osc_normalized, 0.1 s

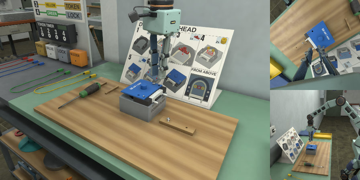R 579 -104 965, 1 0 -100, 34 94 0, 24. Base. Camera 65 -375 1191, 73 51 -45, 57 -82 0

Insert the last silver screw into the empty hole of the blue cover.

[-0.057, -0.077, -0.007, 0.000, 0.000, 0.066, 0.65, 0.000, 0.000, 0.000]
